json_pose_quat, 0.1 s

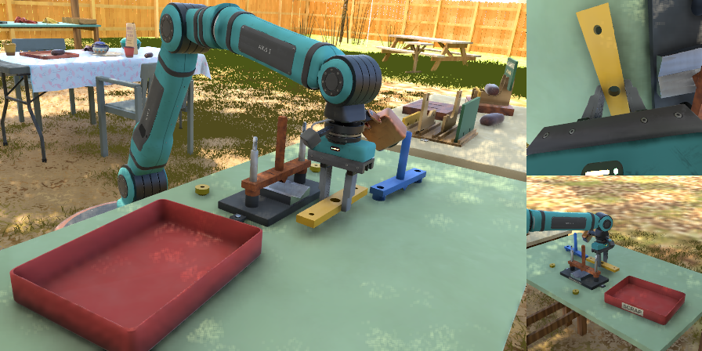R 904 -23 38, 0 0 -100, -98 -21 0, 36. Base. Camera 1402 -653 372, -70 63 -35, 65 76 6
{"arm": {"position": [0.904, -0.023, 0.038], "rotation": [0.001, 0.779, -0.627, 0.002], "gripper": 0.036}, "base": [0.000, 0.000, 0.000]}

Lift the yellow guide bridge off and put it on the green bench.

{"arm": {"position": [0.904, -0.024, 0.018], "rotation": [0.000, 0.779, -0.627, 0.002], "gripper": 0.025}}
